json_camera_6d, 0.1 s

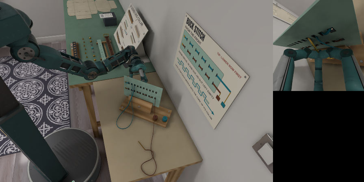R 24 -16 1022, 17 98 -13, -30 18 94, 0, tips 0 -8 137, 8 4 137, -7 4 136. Base. Camera 889, 4 -67 -74
{"arm": {"position": [0.024, -0.016, 1.022], "rotation": [-0.941, 0.117, -0.319, -0.296, 0.179, 0.938], "gripper": 0.000, "thumb": [0.000, -0.008, 0.137], "index": [0.008, 0.004, 0.137], "middle": [-0.007, 0.004, 0.136]}, "base": [0.000, 0.000, 0.000]}

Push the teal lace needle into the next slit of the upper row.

{"arm": {"position": [0.025, -0.020, 1.019], "rotation": [-0.941, 0.118, -0.319, -0.296, 0.178, 0.939], "gripper": 0.000, "thumb": [0.000, -0.006, 0.135], "index": [0.004, 0.003, 0.135], "middle": [-0.006, 0.003, 0.135]}, "base": [0.000, 0.000, 0.000]}
